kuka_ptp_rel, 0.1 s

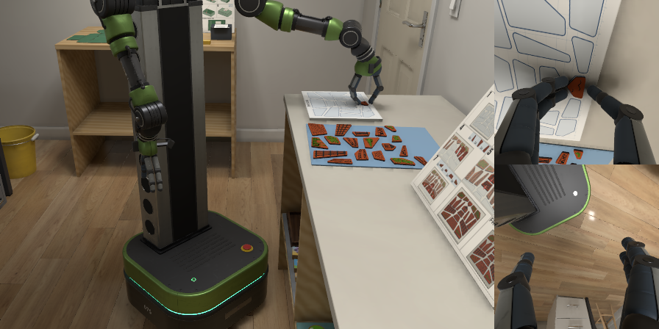R joints 1 -26 58 8 -63 13, 58 -218 650, 12 -9 -99, 94 -32 14, 126, tips 0 -75 146, 12 74 147, -12 74 147. L joints 35 -7 87 -12 -41 -161, 395 459 849, 0 0 -100, 68 74 0, 28, tips 0 25 146, 12 -21 147, -12 -21 147. Torso joints 804. Base. Camera 1210 -949 1347, -63 64 -43, 71 70 1

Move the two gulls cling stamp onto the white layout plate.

L: PTP_REL {A1 0.02, A2 -0.05, A3 0.22, A4 0.06, A5 -0.16, A6 -0.08}
L: GRIP(27.2)
